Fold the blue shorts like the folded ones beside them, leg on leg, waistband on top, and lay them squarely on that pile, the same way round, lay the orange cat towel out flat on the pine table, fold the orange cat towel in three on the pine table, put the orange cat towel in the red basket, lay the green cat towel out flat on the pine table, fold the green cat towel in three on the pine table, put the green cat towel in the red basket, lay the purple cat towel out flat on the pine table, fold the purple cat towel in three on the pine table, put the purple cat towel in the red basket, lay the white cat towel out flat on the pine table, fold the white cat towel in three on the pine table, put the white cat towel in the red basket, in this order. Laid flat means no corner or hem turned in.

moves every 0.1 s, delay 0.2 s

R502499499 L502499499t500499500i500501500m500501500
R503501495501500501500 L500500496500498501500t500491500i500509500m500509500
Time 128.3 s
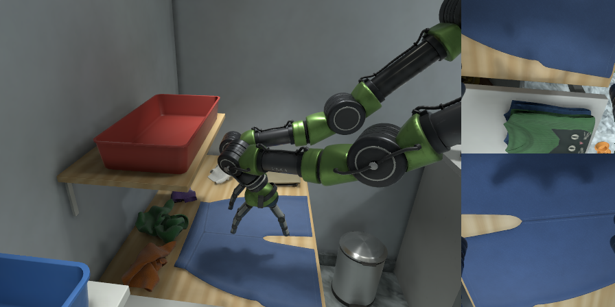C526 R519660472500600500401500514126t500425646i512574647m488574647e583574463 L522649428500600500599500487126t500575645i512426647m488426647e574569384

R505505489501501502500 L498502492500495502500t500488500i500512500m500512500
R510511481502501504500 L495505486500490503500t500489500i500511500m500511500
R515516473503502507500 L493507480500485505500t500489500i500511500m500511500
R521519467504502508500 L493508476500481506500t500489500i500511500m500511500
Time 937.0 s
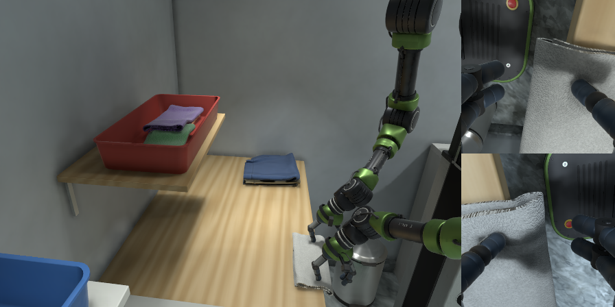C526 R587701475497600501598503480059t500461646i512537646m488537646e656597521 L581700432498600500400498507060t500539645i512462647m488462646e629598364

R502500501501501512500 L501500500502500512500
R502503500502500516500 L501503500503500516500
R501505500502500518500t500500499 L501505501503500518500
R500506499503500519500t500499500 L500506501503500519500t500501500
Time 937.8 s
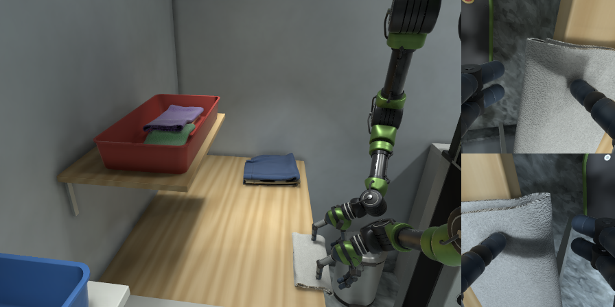C526 R587703475466594505592534479058t500462645i512537646m488537646e646597528 L581702432466594504406466506059t500538645i512462647m488462646e620599363

R494507500503500520500 L494507502503500520500
R492506500503500519500t500499500 L493506502503500519500
R490505500503499517500 L491505502502500517500
R489504501502500514500 L489504502502500514500
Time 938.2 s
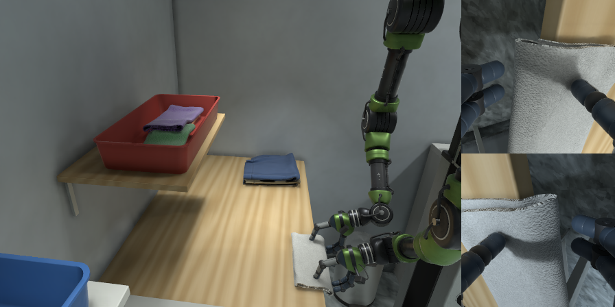C526 R585705476445583508581555481059t500461645i512537646m488537646e636599521 L578705432445583508417445505059t500539645i512462647m488462646e616601372

R490503501502500509500 L489503502501500510500
R492502501501500506500 L491501501501500506500
R495501501
L498500500
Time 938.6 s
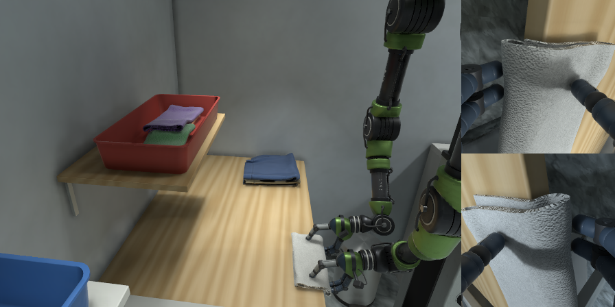C526 R581706476433573509571568482059t500461645i512537646m488537646e634602510 L574706433432573510427432503060t500539645i512462647m488462646e617602385

R499500500
hold
hold
hold
hold
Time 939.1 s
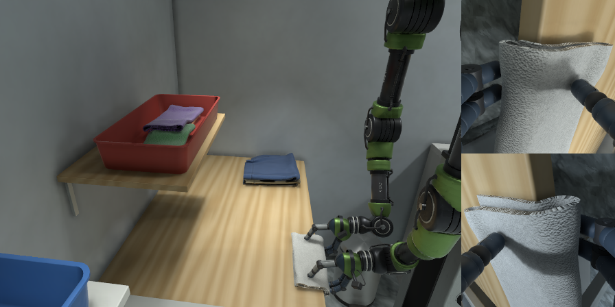C526 R580706476431572509570569483059t500461645i512537646m488537646e634602508 L573706433431572510428431503060t500539645i512462647m488462646e618602387

L500500500
R500500500
L499501500
hold
R500500500 L500500500
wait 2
Rt500501500i500500501m500500501 Lt500499500i500501500m500501500
R501499499t500505500i500495500m500495500 L501499500t500495500i500505500m500505500
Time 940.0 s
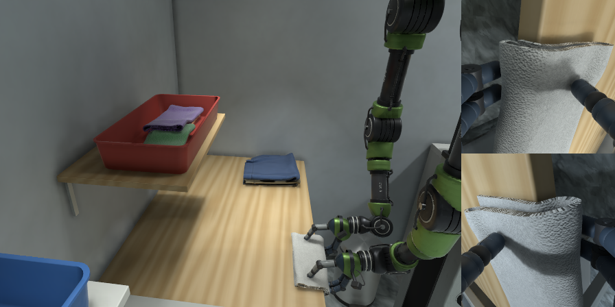C526 R579706476431572509570569483059t500461645i512538646m488537646e634602508 L573706433431572510428431503060t500539645i512462647m488462646e618602387

R502497499 L502497500
R502496500t500505500i500495500m500495500 L503496500t500495500i500505500m500505500
R503496500t500505500i500495500m500495500 L503496499t500495500i500505500m500505500
R503496500t500505500i500495500m500495500 L503496499t500495500i500505500m500505500
R503496499t500505500i500495500m500495500 L503496500t500495500i500505500m500505500
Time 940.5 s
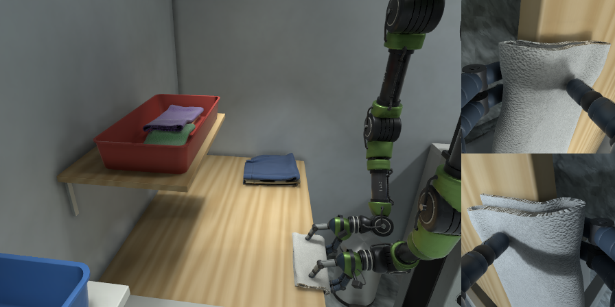C526 R580705476431572509570569483050t500466645i512533646m488533646e634602509 L574705433431572510428431503050t500534646i512467647m488467646e618602386

R503496500t500505500i500495500m500495500 L503496500t500495500i500505500m500505500
R503496500t500505500i500495500m500495500 L502497499t500495500i500505500m500505500
R503496500t500505500i500495500m500495500 L502496499t500495500i500505500m500505500
R502496499t500505500i500495500m500495500 L502496499t500495500i500505500m500505500
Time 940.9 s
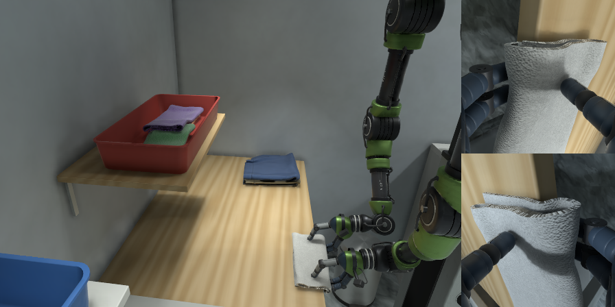C526 R581704476431572509570569483039t500471645i512527646m488527646e634601511 L575704433431572510428431503039t500528646i512473647m488472647e617602384

R502496499t500505500i500496500m500495500 L503496500t500495500i500505500m500505500
R503496499t500505500i500495500m500495500 L503496500t500495500i500505500m500505500
R503497500t500505500i500496500m500495500 L503496499t500495500i500505500m500505500
R503496500t500505500i500496500m500495500 L503496499t500495500i500505500m500505500
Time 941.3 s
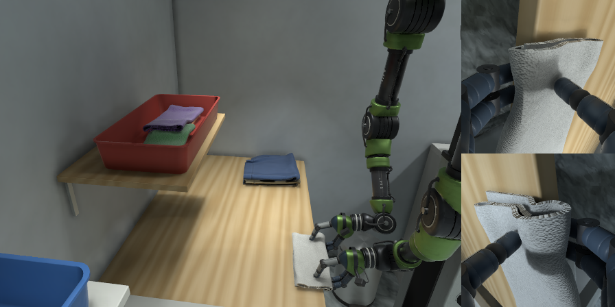C526 R582703476431572509570569483028t500477645i512522646m488522646e634601512 L575703433432572510428431503028t500522646i512478647m488478647e617602382

R503496500t500505500i500495500m500495500 L503496499t500495500i500505500m500505500
R503496499t500505500m500495500 L503496500t500495500i500506500m500505500
R503496499t500505500i500495500m500495500 L503496500t500494500i500506500m500505500
R503496499t500505500i500495500m500495500 L503496500t500494500i500506500m500505500
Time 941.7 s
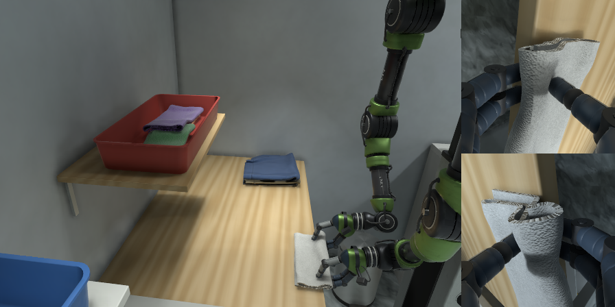C526 R582702476431572509570569483017t500482646i512517647m488517647e633601514 L576702433432572510428431503017t500517646i512483647m488483647e616602380

Rt500506500i500495500m500495500 Lt500494500i500506500m500505500
Rt500506500i500494500m500494500 Lt500493499i500507499m500506500
Rt500507499i500494499m500494499 Lt500497499i500508499m500506500
Rt500502499i500493499m500493499 L501500499i500508499m500507499
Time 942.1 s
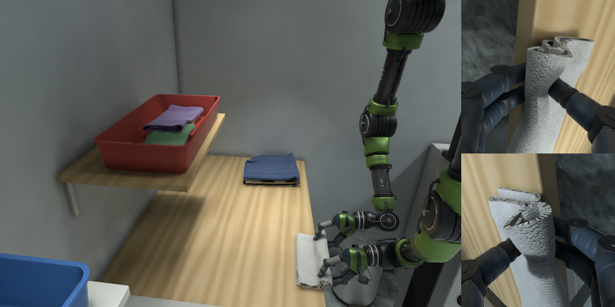C526 R583701476431572509570569483009t500487647i512514648m488513648e633601515 L577700433431572510428431503010t500514647i512488648m488487648e616602379

Ri500492499m500492499 Li500503499m500508499
Ri500492499m500492499 Lm500508499
Ri500491498m500491498 Lm500508499
Ri500491498m500491498 Lm500506498
Ri500491498m500496498 Lt500482493i500514495m500513494
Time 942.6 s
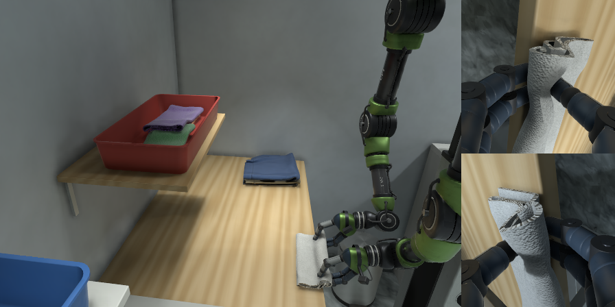C526 R583701476431572509570569483008t500484647i512509648m488508648e633601515 L577700432431572510428431503009t500516648i512489648m488492649e616602379

Rt500517493i500487494m500487494 Lt500471484i500523489m500522488
Rt500529485i500478488m500478488 Lt500463477i500529484m500528483
Rt500537477i500472483m500471483
hold
R500496500500500499500t500535479 L500496500
R499488500500500498500 L498488501500500498500
R495476500500500496500 L495476501499500496500
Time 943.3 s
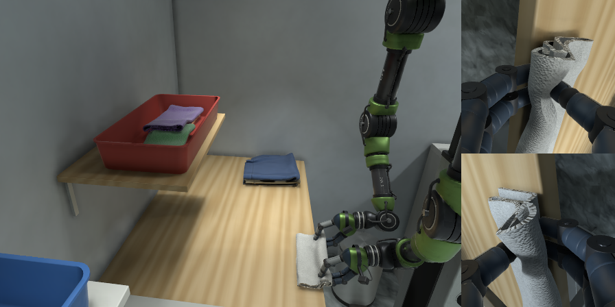C526 R583701476431572509570569483004t500486646i512507647m488507647e633601515 L577700432431572510428431503005t500514646i512491647m488493647e616602379

R489462500500500495500 L489463501499500495500
R482453502500500495500 L483453502499500495500
R477448503499500495500t500534479 L477448502500500495500
R473448503499500496500 L472448502500500496500
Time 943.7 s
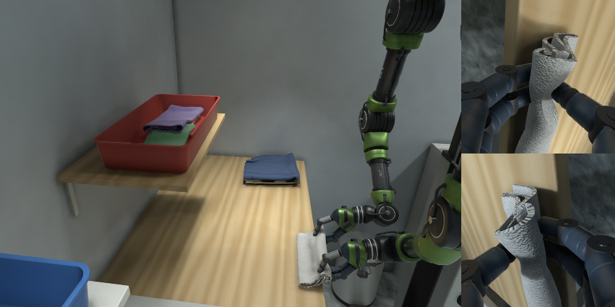C526 R582694476435575509573566483004t500486646i512507647m488507647e635599524 L575694433434575509425434504005t500514646i512491647m488493647e615600370

R470448503 L470449502500500497500
R469449503500500498500 L469450502500500498500
R469450504500500498500 L469450502500500498500
R469450503 L469450502500500498500
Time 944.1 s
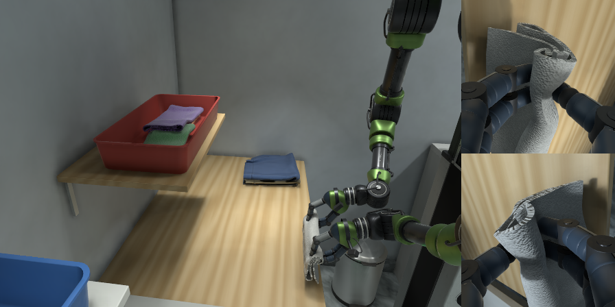C526 R573677476440579509577561482004t500486645i512508647m488507647e648594533 L567677434439579508421439504005t500514646i512491647m488492647e621596357

R469450503499500499500 L469450502
R469450502499500499500 L469450501500500499500
R469450502 L469450501500500499500
R469450502500500499500 L469451502500500499500
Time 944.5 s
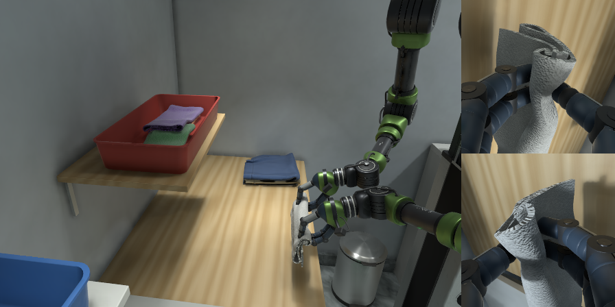C526 R562660477442581509579559482004t500486645i512508648m488507647e660593530 L556660435442581508419442504005t500513646i512491647m488492647e632595354

R469451502500500499500 L468451502500500499500
R468451502500500499500 L468451501500500499500
R469451502500500499500 L468450501499500499500
R469450502500500499500 L469450501499500499500
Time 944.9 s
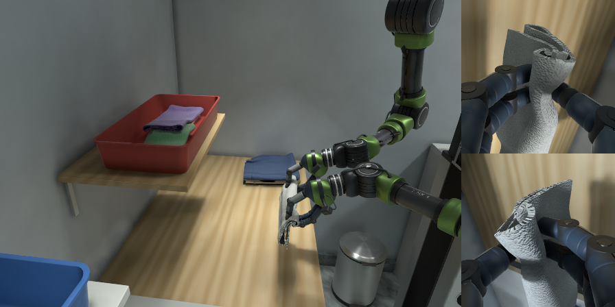C526 R552643478443582509580557481004t500487645i512508648m488507647e664594523 L546643435444582508418443505005t500513646i512491647m488492648e638595359

R470450502500500499500 L470450501
R470450501500500499500 L470450500500499499500
R471449501 L471450500
R472449500 L472449500
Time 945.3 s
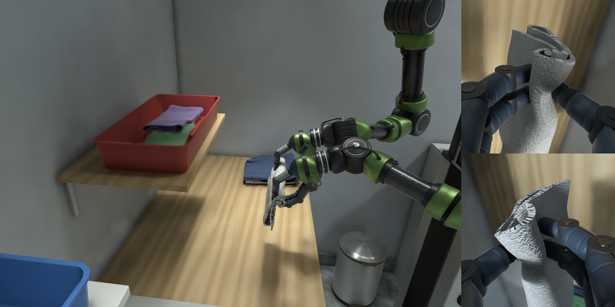C526 R541626478445583508581556481004t500487645i512508648m488507647e660597514 L535626436445583508417444505005t500513646i512491647m488492648e638598367

R474448500500500499500 L474448499
R475448499 L475447499
R476447499500500500500 L476447498500500500500
R477447499 L477446498
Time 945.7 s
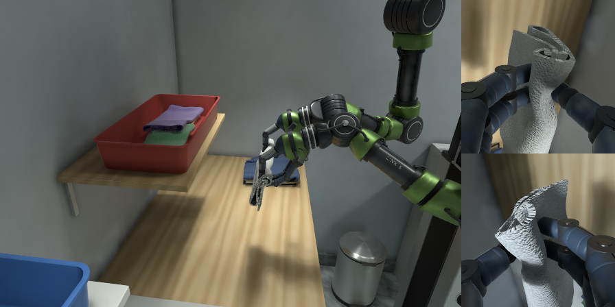C526 R531609478445583508581555481004t500487645i512508648m488507647e649601506 L525609436445583508417445504005t500513646i512491647m488492648e631601378

R478446498 L478446497
R478446498 L478446498
R477446498 L477447498
R476447498500500501500 L476447497
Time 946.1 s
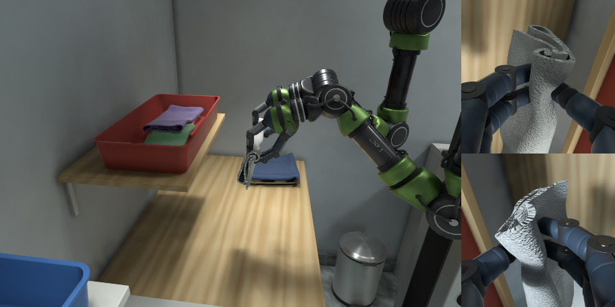C526 R522591478445583508581555482004t500487645i512508648m488507648e633602498 L516591435445583508417445504005t500513646i512491647m488492648e619602388

R474448497 L474448497
R472450498 L471450497
R468452498 L468452498500500501500
R465455499 L465455499
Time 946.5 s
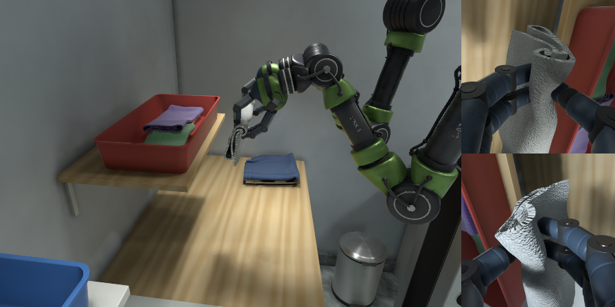C526 R514573477445583508581556482004t500487645i512508648m488507647e613600490 L507573434445583508417445505005t500513646i512491647m488492648e602600399

R462457499 L462457499
R461461500 L460461499
R462466500 L461466499
R466473500 L466472499
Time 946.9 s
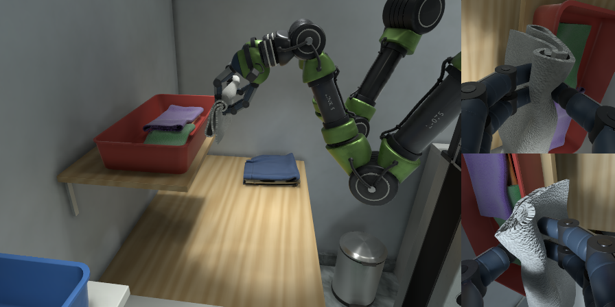C526 R501557476445583508581556482004t500487645i512508648m488507647e593592484 L495558434445583508417444505005t500513646i512491647m488492648e583593407

R473480500 L474479500
R482486500 L482486499
R491492500
L498496500
